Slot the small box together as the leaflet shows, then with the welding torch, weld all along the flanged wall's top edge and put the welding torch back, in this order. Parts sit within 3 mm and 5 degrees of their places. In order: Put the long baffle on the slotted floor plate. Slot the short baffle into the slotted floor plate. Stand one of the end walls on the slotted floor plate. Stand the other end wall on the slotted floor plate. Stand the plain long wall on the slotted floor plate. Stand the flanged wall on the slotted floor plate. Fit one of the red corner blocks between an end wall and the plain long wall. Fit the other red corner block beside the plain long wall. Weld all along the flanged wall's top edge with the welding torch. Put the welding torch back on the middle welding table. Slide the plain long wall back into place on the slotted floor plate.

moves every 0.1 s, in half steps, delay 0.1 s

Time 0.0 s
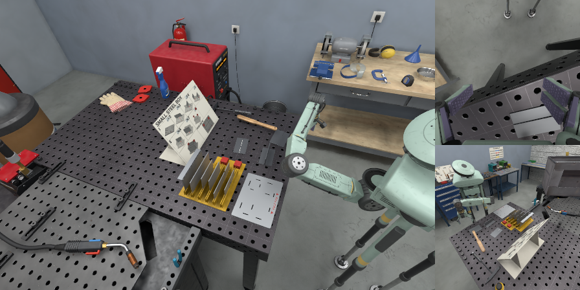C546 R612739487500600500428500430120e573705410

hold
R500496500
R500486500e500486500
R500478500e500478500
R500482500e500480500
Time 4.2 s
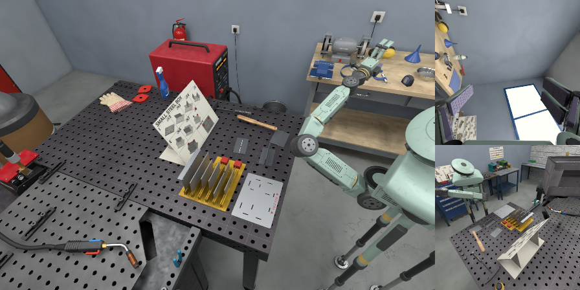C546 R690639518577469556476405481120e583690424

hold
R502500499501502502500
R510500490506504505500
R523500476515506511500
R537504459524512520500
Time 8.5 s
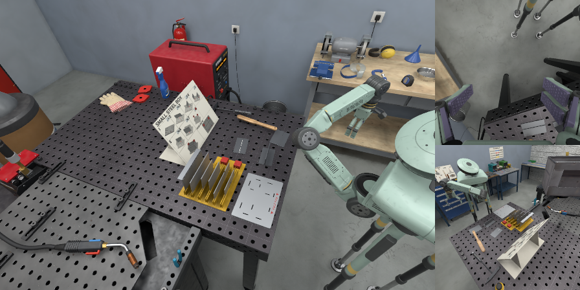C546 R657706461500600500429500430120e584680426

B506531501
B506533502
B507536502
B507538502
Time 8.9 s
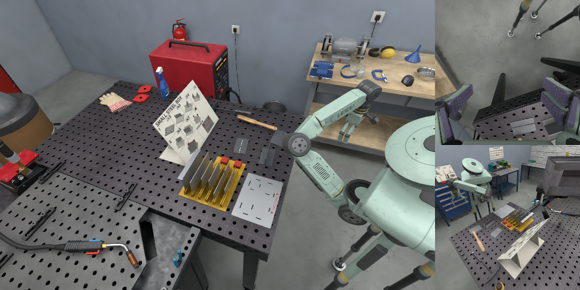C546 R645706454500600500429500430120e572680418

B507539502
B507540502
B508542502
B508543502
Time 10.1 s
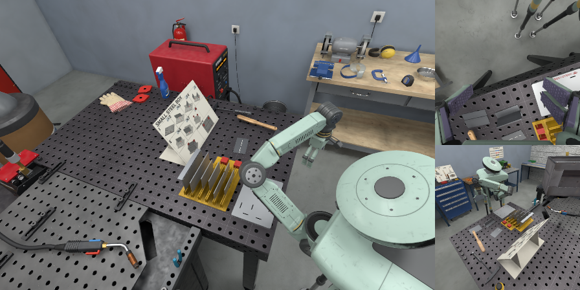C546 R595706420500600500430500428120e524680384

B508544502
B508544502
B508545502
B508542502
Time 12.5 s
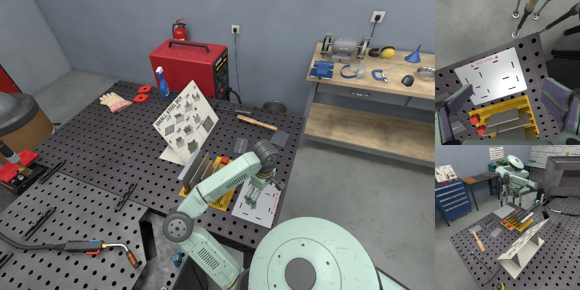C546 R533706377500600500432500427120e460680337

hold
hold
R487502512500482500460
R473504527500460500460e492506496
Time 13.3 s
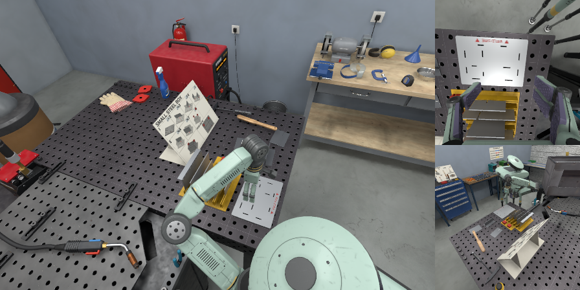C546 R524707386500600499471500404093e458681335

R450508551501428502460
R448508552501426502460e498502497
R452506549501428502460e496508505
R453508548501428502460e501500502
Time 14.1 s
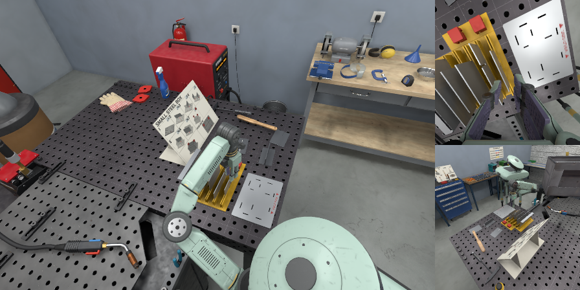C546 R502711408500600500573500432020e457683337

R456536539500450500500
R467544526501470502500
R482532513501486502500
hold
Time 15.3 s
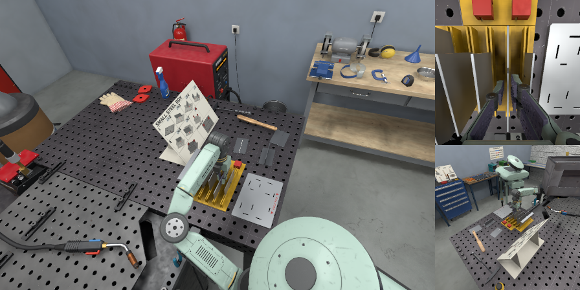C546 R493730415500600499592500460011e453689337

R500500500
R500494500
R500468500
R500436500
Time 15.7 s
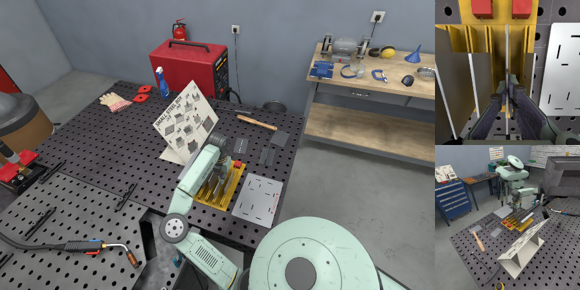C546 R493730415500600499592500460003e453690337

R502404499
R512392496
R546412479e528478515
R582450461e518492514
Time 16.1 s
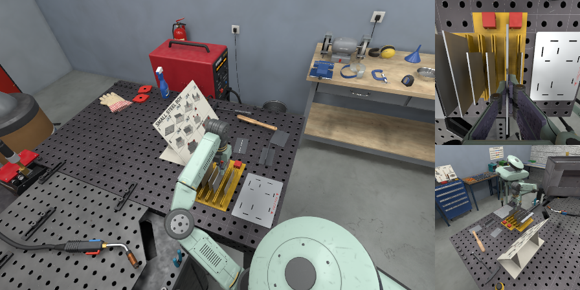C546 R495710414500600500592500460003e459683338

R604480453
R612498450e518494514
R609510449e513508525
R601522452e513508525
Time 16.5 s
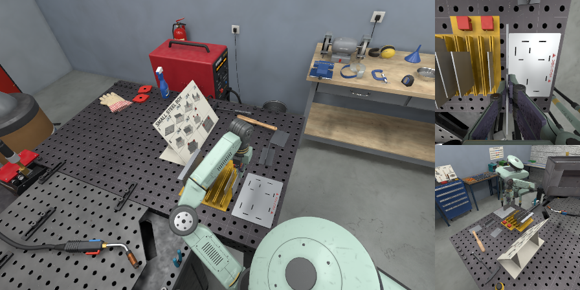C546 R517706404499600500592501460003e463680341

R578542464
R551562476e494532522
R523570488e483554527
R508568497e480550520
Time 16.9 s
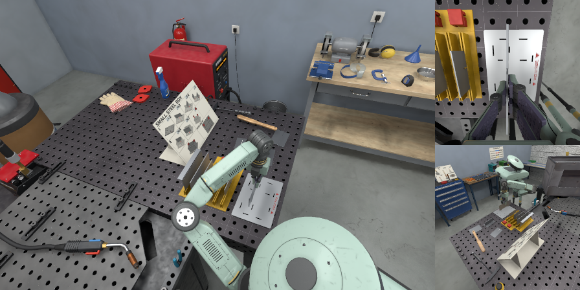C546 R532716397499600500592501460003e464684346

R502552499e484530509
R502536499
R500518500
hold
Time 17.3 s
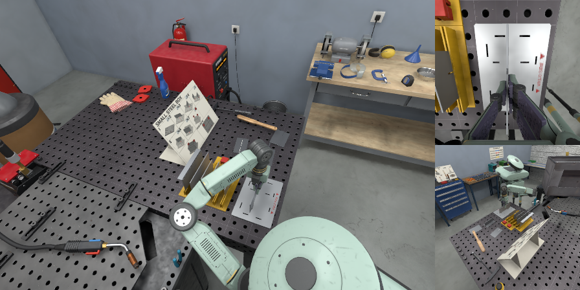C546 R532727397500600500592500460003e461691349

hold
hold
R500500500
R500504500
R498506501500498500500
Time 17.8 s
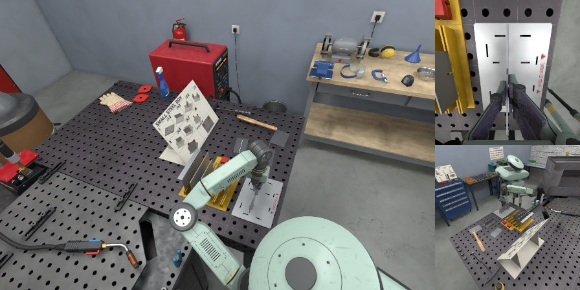C546 R532728398500600500592500460003e461692349

R498508501
R500508500
R502510499
R500514500
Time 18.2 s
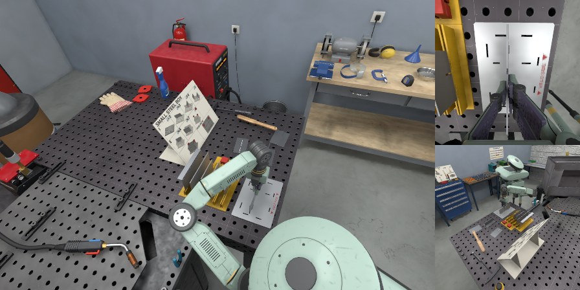C546 R532729398500600500592500461003e460692349

R500498500
hold
hold
hold
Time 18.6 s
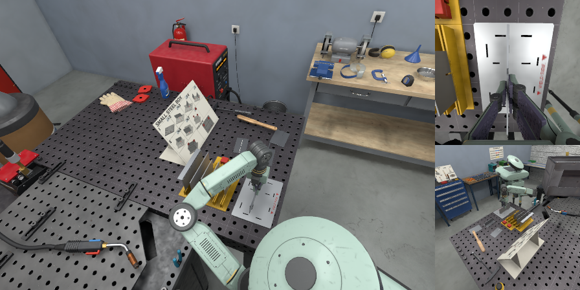C546 R532729398500600500592500461003e460692349

hold
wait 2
R500496500502502499500
R502494499
hold
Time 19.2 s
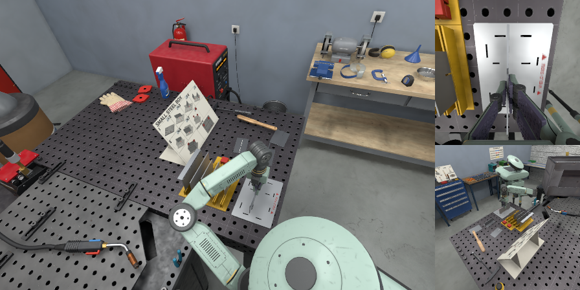C546 R532728398500600500592500460003e460692349

hold
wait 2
R500502500
R500506500
R500510500
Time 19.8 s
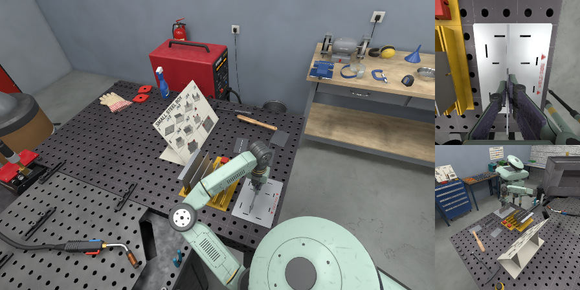C546 R532728398500600500592500460003e460692349

R500510500
R500510500
R500508500
R500504500
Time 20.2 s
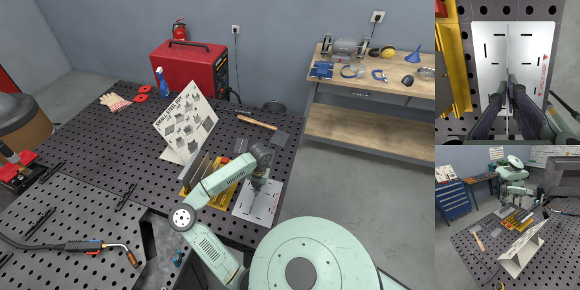C546 R532731397500600500592500460003e460693349

hold
hold
R500498500
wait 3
R500500500500500500510
R500500500500500500506
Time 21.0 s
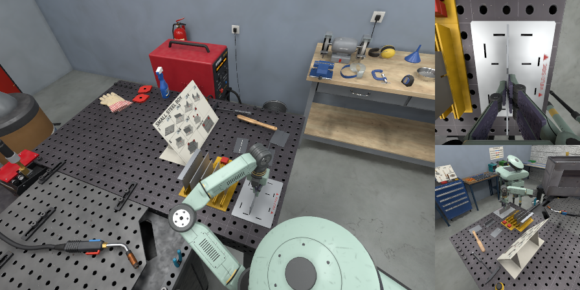C546 R532731398500600500592500460003e459693349

hold
hold
R500492500500506500540
R500472500500520500540
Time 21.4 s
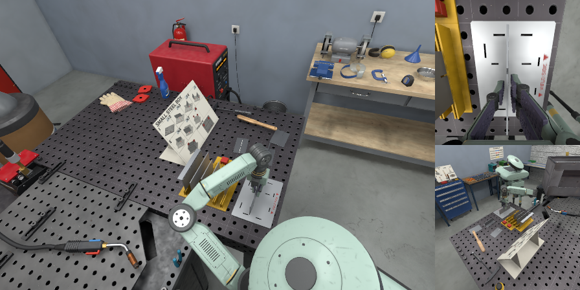C546 R532731398500600500592500460012e459693349

R500460500500536500540
R499466498500550500540
R499478498500560500540
R500488500500564500540
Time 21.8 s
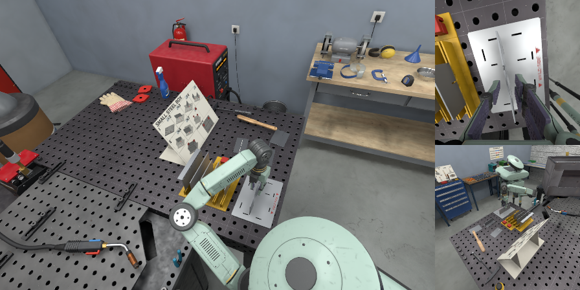C546 R532724397501600500579500439033e461693350

R501494502500562500540e503502505
R500496500500562500540
R500498500501564502540e502506506
R500500500500562500540e502494499
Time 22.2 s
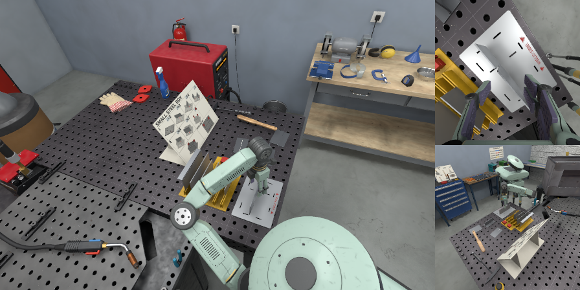C546 R532722397501600500542500409069e461696352

R500500500500562500540e500494497
R500500500500562500533e502498499
R500500500500564500500e502492496
R500500500500562500500
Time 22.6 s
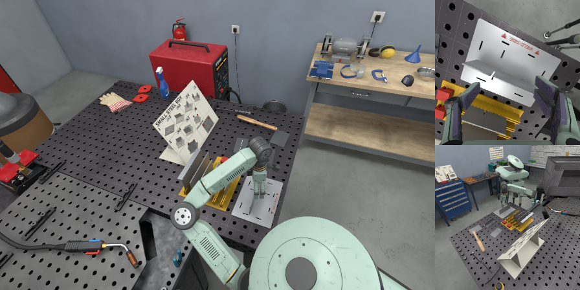C546 R532723397501600500496500400104e461696352

R500500500500562500500e500510507
R500504500500562500500e500500500
R500504500500562500500
R500506500500562500500e499494496
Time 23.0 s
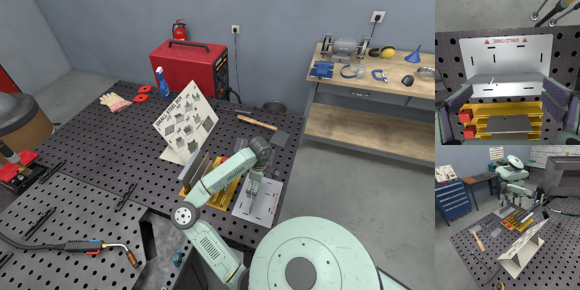C546 R532723397501600500451500413120e461696352

R500512500500558500500
R500522500501550502500e494512502
R500536500500536500500e491518501
R500550500e488500487
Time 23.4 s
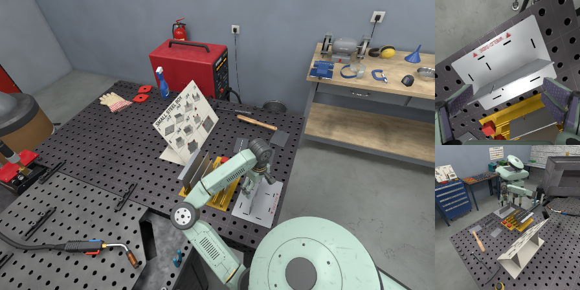C546 R532726397500600500419500441120e461697353

R500556500500498500500e487498485
R500554500500492500500
R500546500500492500500
hold
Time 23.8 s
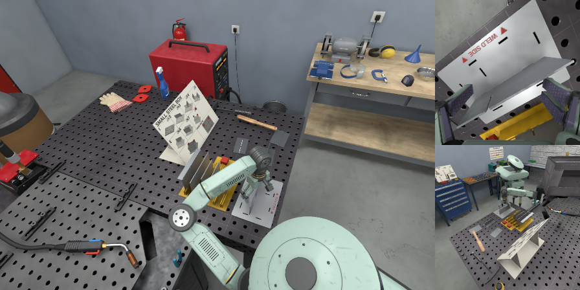C546 R532737397500600499416500445120e458699351

R499504498
hold
hold
R501500502500486500500
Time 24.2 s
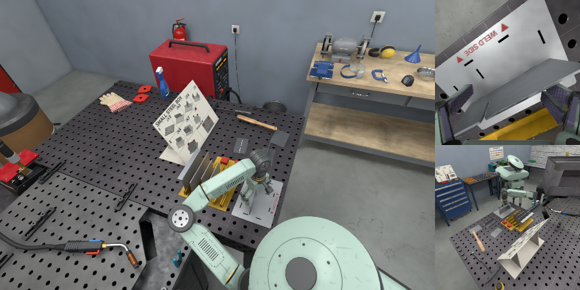C546 R532740397500600499417500444120e458700351

R500500500500472500500
R500500500500470500500
R500500500500472500500
R500500500500474500500
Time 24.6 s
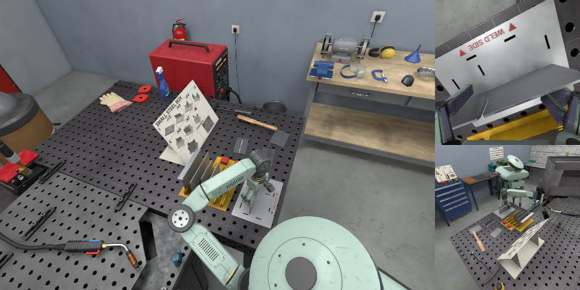C546 R532740397500600500427500432120e458698350

R500500500500476500500
R502500499500476500500
R506500498500474497500
R505500497500470497500
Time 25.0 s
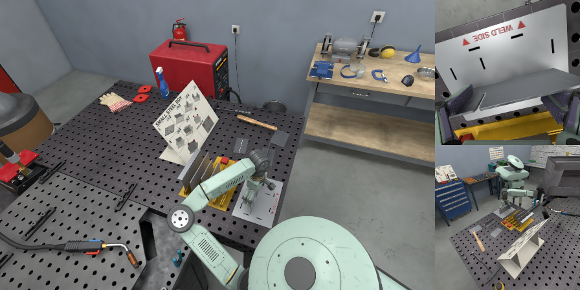C546 R531740398499600500439499420120e458696349

R504500495500466500500
R506500491500460500500
R512500486500454500500e502492496
R519500482499450498500e503504505
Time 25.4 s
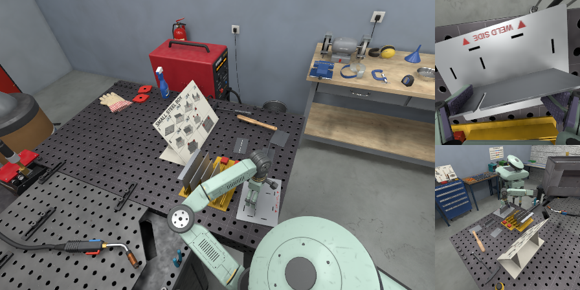C546 R532740396500600500452500412120e458694348

R526500479499448498500e506496505
R530500476499448498500e508490504
R531500478502450499500e508502511
R529500479500450497500e507500507
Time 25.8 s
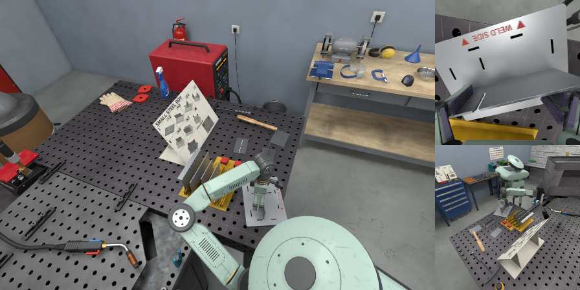C546 R536740393499600500479500402120e459694349

R526498481500450497500e507490500
R518500484500448497500e503502505
R512500489500450497500e498508504
R504500492500450497500e499496496
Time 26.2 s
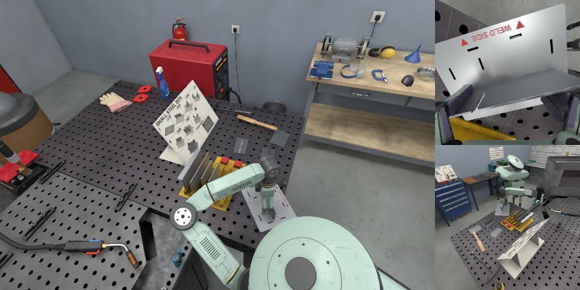C546 R540740389500600500507500400120e460695351

R503500493499450498500
R501500492500450500500e499486488
R500498490500448500500e497504500
R499498488500446500500e496502498
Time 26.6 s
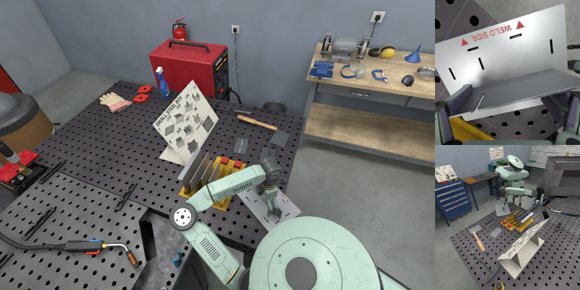C546 R541740387500600500533500406120e460694350

R499498488500448500500
R499500488500450500500e498484487
R499498488500450500500e496504498
R499498488500450500500e496502498
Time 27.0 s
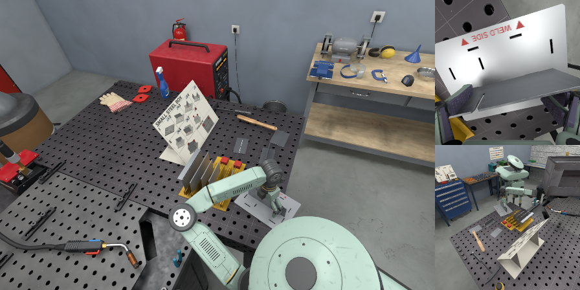C546 R542740385500600501559500419120e460694349

R499500488499448498500
R501500487499448498500e498486487
R501498487500452500500e498506501
R502498486498448501500
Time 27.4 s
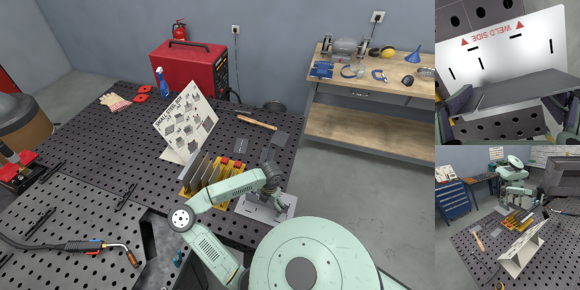C546 R542740383501600501579500439120e459694349

R501498487498448501500
R501500487500448500500e499486488
R501500487500450500500e497508502
R502498489499450498500e500502500
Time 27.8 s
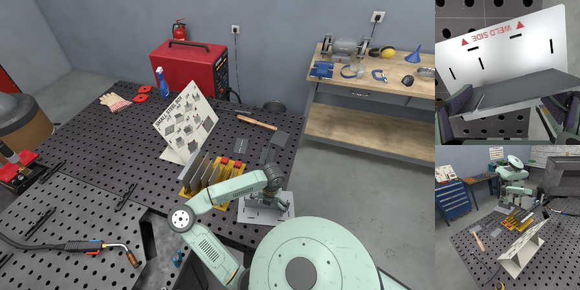C546 R542740380500600501593500464120e459694348

R503498490499452498500e500486490
R503498490500450500500e501486492
R501498492500448500500e501500502
R497498492497448500500
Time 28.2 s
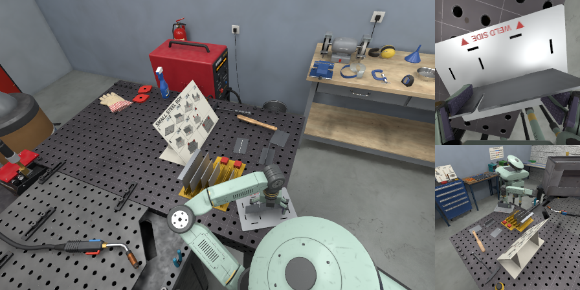C546 R543740379500600501600500490120e459694348

R493498497499446498500
R487500502500446500500e494480477
R481500504500448500500e491500487
R474500509500444500500e487512492
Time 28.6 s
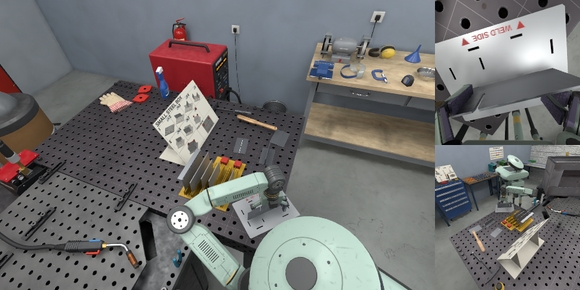C546 R543740378500600500599500517120e458693347

R473500510500444500500e488504487
R472500513500446503500
R472500513500448503500
R473500514500448503500
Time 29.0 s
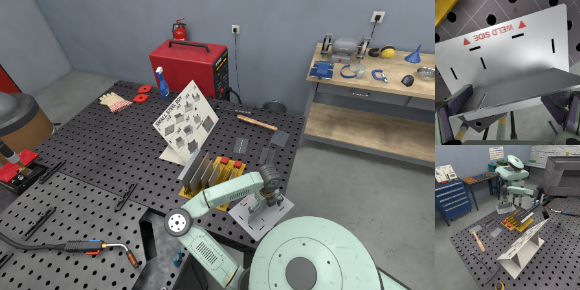C546 R539740379501600500589499545120e456695345

R474500516501450502500e492496486
R480502514501454502500e493514500
R485502513501456502500e496508501
R490500510501462502500
